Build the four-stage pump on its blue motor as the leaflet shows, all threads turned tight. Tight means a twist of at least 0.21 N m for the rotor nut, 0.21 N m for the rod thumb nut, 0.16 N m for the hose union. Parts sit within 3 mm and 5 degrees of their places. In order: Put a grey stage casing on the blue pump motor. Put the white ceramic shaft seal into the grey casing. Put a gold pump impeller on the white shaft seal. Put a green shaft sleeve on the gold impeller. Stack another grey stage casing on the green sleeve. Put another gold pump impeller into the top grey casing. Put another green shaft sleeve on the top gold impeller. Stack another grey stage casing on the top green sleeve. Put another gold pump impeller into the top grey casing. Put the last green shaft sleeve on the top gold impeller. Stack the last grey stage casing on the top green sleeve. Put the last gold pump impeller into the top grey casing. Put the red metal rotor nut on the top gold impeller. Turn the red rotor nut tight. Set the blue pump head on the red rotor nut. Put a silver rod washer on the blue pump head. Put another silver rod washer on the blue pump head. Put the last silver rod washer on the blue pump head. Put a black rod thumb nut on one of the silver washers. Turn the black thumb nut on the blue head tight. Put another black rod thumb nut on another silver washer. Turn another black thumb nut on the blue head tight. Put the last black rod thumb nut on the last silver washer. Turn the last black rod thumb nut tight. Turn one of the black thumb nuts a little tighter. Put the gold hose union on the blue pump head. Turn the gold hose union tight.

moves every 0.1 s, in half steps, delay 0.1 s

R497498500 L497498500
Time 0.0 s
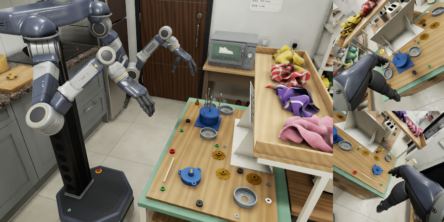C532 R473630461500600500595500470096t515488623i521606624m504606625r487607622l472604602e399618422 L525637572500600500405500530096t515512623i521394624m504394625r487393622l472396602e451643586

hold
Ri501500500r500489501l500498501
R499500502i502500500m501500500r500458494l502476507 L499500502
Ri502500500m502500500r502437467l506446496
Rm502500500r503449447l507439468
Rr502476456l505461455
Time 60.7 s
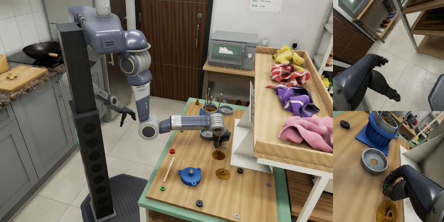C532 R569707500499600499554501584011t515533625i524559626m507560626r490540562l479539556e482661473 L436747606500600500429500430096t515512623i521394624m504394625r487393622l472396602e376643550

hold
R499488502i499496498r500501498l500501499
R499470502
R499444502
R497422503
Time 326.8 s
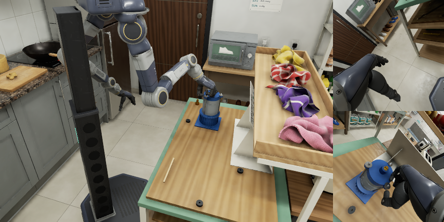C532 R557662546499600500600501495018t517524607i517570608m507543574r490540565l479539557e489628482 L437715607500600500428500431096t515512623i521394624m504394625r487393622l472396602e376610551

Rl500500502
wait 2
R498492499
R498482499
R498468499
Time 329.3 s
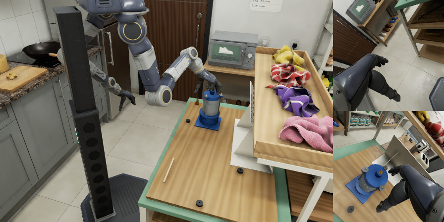C532 R557653546499600500600501495096t515488623i524606624m506606625r490540566l478539559e493627482 L437715607500600500428500431096t515512623i521394624m504394625r487393622l472396602e376610551

R499474494t500503501i500494502m500497500
R507470475500498500500t500511502i500484502m500488500
R516470451500496500500t500511501i500485501
R522474425500494500500t500512501i500490500m500488500
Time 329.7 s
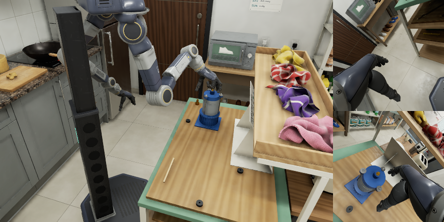C532 R558648543500600500600500496087t516495625i523595626m506599625r490540566l478539559e492627481 L437715607500600500428500431096t515512623i521394624m504394625r487393622l472396602e376610551

R530482406500494500500t499509499i500491499m500488500
R534500398500494500500t499510500i500489500m500488500
R532518400500492500500t500510500i500489500m500488500
R530538406500492500500t500511500i500488500m500488500
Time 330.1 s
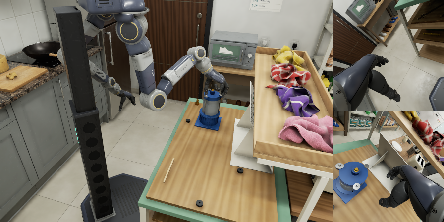C532 R565647522499600500600501501061t515507625i523582626m506584626r490540566l478539559e483629477 L437715606500600500428500431096t515512623i521394624m504394625r487393622l472396602e376610551

R528554412500492500500t500510500i500495500m500489500
R527562416498492499500t500510500i500494500m500494500
R527562416498494499500t500499500i500498500m500499500
R527564416500494500500t501504499i500494499m500497499r500500498l501500499
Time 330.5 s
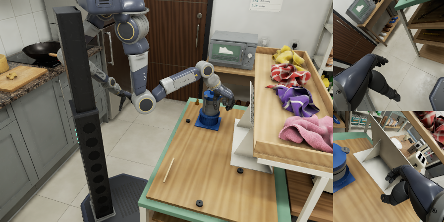C532 R572659503499600500600501507038t515519625i523573626m506572626r490540566l478539559e475630477 L437715606500600500428500431096t515512623i521394624m504394625r487393622l472396602e376610551

R527564416500494500500t500500499i500499500m500499500r499500500l501500501
R527564416500492497500t500506499i500498499m500497499r500500499l501500500
R528562417500492497500t500502500i500501500m500500501r500500501l500500501e514496480
R528562417498494499500i500499500m500499500
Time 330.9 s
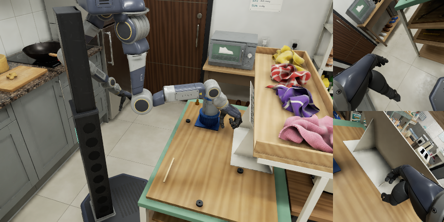C532 R578673485499600500599501513034t515521624i523570625m506570625r490540565l479539559e477630475 L437715606500600500428500431096t515512623i521394624m504394625r487393622l472396602e376610551

R527564416500494500500t500505499i500497500m500497499r500500498l500501498
R526564418500492500500t500501501i500501501m500501500r500500501l500500501
R526562418498492499500i500502500m500501500r500500501l500500501
R523560424498494499500t500498501
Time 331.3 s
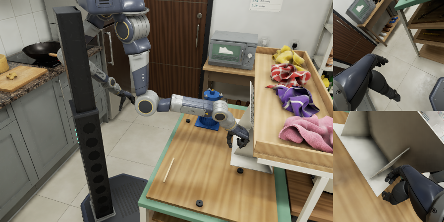C532 R584686469499600500598501517029t515525624i523568625m506569625r490540565l479539558e482628469 L437715606500600500428500431096t515512623i521394624m504394625r487393622l472396602e376610551

R520556434500494500500
R512544456
R504532483
R498518499
